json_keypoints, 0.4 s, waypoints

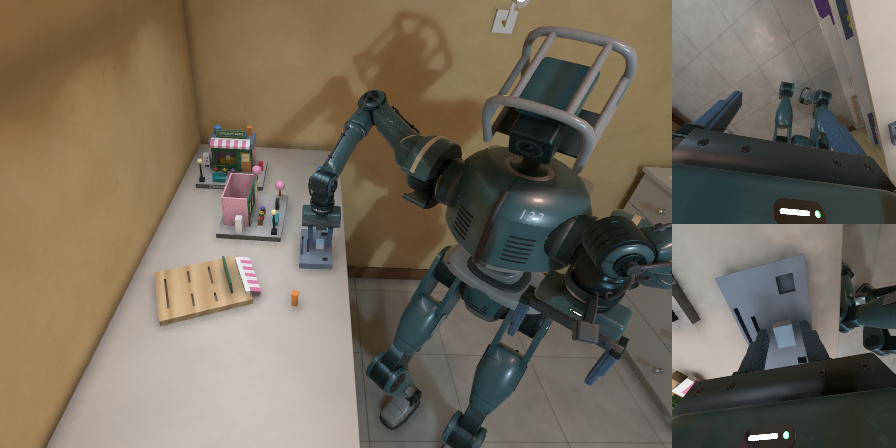R 181 -450 816, 1 0 -100, -71 70 0, 44. L 360 211 1110, 0 0 -100, 0 -100 0, 110. Base. Camera 898 208 1624, -61 -51 -60, -68 73 7
{"right": {"points": [180.4, -450.8, 935.8, 204.2, -473.0, 816.0, 158.7, -427.7, 815.7]}, "left": {"points": [359.4, 211.2, 1229.9, 359.6, 146.2, 1110.0, 359.4, 276.2, 1109.9]}, "base": [0.0, 0.0, 0.000]}

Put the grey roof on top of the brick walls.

{"right": {"points": [180.3, -450.7, 935.8, 193.9, -462.7, 815.8, 169.0, -437.9, 815.7]}}
